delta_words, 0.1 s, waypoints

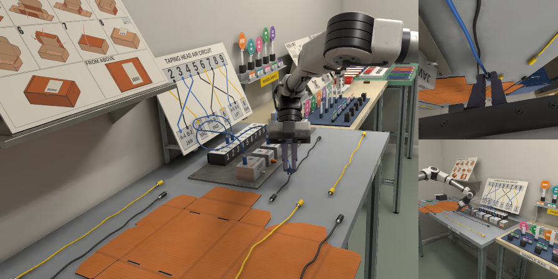R 178 406 979, -14 76 -64, 98 0 -21, 11. Base. Camera 458, -3 30 95, 100 9 0

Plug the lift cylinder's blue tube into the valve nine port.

R left 7 up 62 away 63 tipaway 16 ccw 5 tipright 3 close 10 B500499500
